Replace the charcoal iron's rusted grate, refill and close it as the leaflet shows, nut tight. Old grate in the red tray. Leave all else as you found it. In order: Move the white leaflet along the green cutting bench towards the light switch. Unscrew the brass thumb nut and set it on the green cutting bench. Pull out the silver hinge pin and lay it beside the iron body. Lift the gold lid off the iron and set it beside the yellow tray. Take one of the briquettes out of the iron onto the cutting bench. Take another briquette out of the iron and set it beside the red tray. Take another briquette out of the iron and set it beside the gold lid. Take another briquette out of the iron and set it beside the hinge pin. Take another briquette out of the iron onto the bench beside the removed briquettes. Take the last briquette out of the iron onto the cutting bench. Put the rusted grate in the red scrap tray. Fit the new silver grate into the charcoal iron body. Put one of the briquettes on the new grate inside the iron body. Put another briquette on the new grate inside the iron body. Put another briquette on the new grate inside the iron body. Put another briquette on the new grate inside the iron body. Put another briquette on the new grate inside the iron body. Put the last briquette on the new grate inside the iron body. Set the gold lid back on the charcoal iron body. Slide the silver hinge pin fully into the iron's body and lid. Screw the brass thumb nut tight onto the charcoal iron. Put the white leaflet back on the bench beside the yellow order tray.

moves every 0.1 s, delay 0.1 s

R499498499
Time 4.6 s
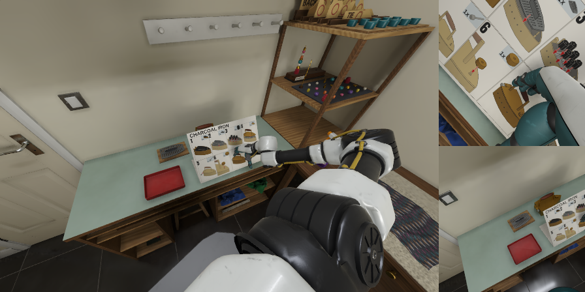C545 R531659382500600500434500575096t515488623i521606624m504606625r487607622l472604602e593566316

hold
Ri501500500r500489501l500498501
Ri502500500m501500500r500458494l502476507
Ri502500500m502500500r502437467l506446496
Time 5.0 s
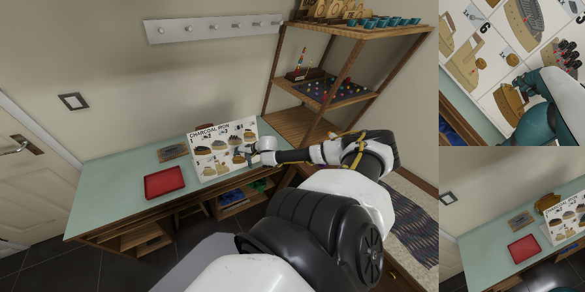C545 R531659382500600500434500575096t515488623i522605624m504606625r487589622l472597606e593566315

Rm502500500r503450448l507439468
Rl505462455
Rl501489465
Rl500500486
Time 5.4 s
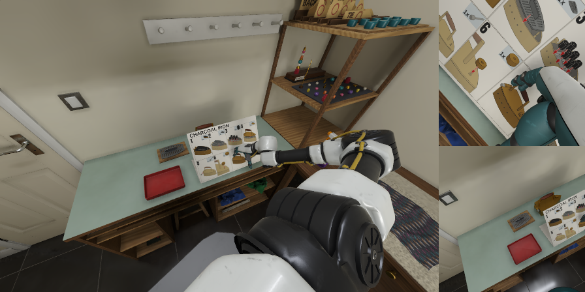C545 R531659382500600500434500575096t515488623i523606624m506606625r490540571l479538566e593566315

Rt500501500i500499500m500499500r500501495l500501494
R494496495500498500500t500512501i500485501m500488500
R484493490501495501500
R469487483503490502500t500514501i501487500m500488500r500500499
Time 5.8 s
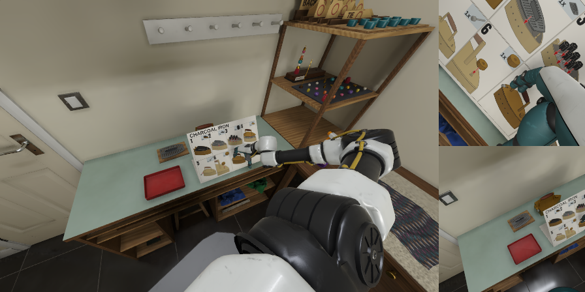C545 R529658381500600500432500573083t515497624i523593626m506597625r490540567l478539560e593565316

R455480476505486504500t500512500i501489500m500488500
R445471473508483505500t500513500i500488500m500488500
R443463476511482505500t500513500i500488500m500488500e501511495
R446455486516484503500t500511500i500495500m500489500e500516494
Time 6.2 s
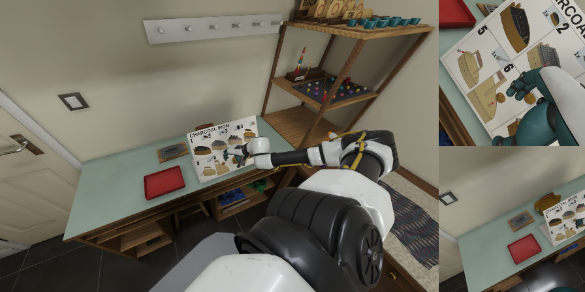C545 R510649372493599509419489557053t515512624i524579625m506582625r490540566l478539560e594568315

R453449498520487502500t500503500i500496500m500495500e498525492
R464446514523493500500t500502500m500496500e494535491
R475445529523499497500e487546490
R489448542522506495500t500510499i500495500m500494499r500500498l500501498e478551494
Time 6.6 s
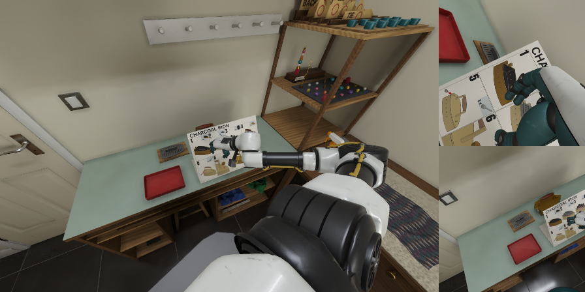C545 R496629377491593535413475543043t515517625i524575625m506575625r490540566l478539560e591580312

R500454552519512494500t500503500i500498500m500498500r500500499l500500499
R512462558514517493500t500499500i500501500m501500500r500500501
R520469562507522492500t500497500i500502500m500502500r500500501l501500501
R524479559499526491500t500498500
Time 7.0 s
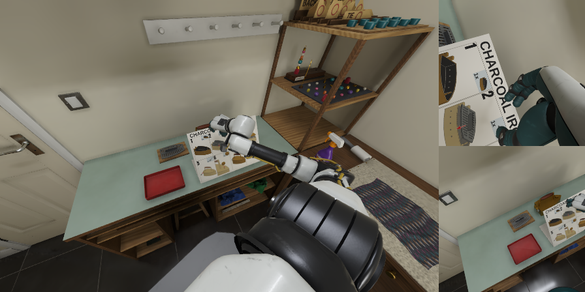C545 R500613399508585552420474554039t515520624i524574625m506574625r490540566l479539559e577599313

R522490553491527492500
R512500541483525493500
R499507527476521494500
R487508513473515496500
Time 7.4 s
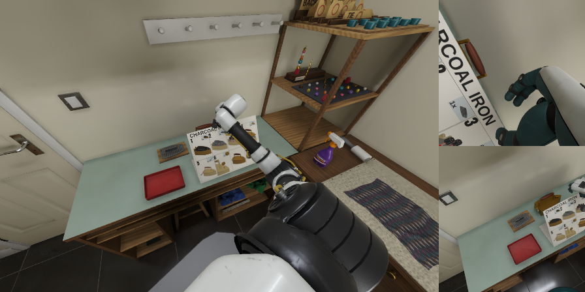C545 R507612414529591529440494580040t515520624i524574625m506574625r490540566l479539560e545607323

R481506502476509497500
R483502496483505498500
R491500495
hold
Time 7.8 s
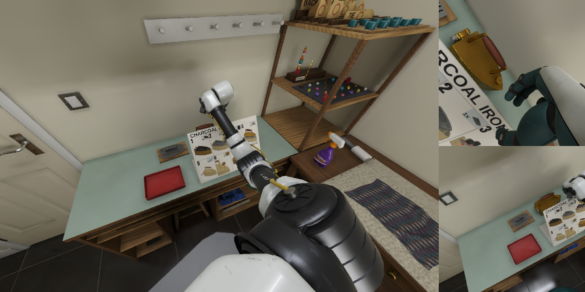C545 R501614414533594503447516583040t515520624i524574625m506574625r490540566l479539560e527602329

R501499498500500500500
hold
R500499499
R504503501t500505500i500497500m500498500r500500499l500500499
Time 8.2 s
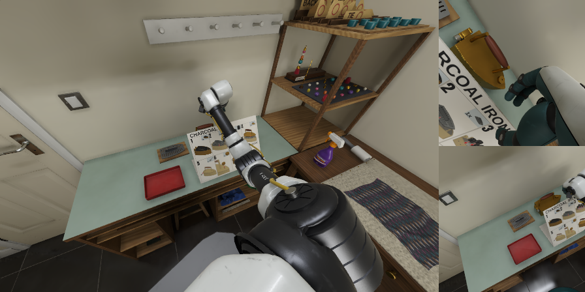C545 R501615414533594503447516583040t515520624i524574625m506574625r490540566l479539560e526602330

R508509502t500502500i500498500r499500500l499500500
R511515502500501500500t500505500i500497500m500498500r500500499l500500499
R510516501t500499500i500501500r500500501l500500501
R508515499i500501500
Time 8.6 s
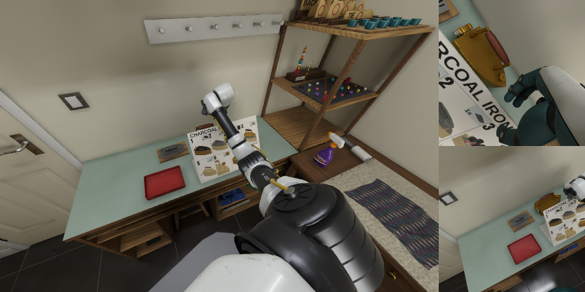C545 R505620415533594503448516584034t515524624i524572625m506572625r490540566l479539559e530604329

R505513498i500501500
R503508498
hold
Rr500500499
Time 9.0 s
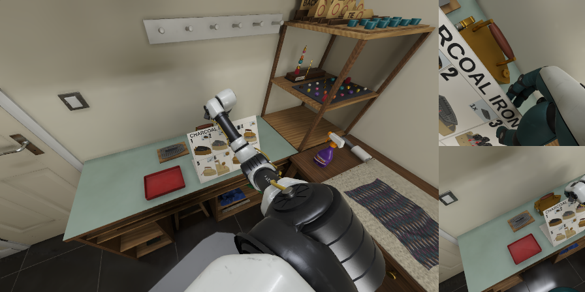C545 R506624415533594503448516584036t515521624i524573625m506572625r490540566l478539560e532605327

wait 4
R500496498
R499496497
hold
hold
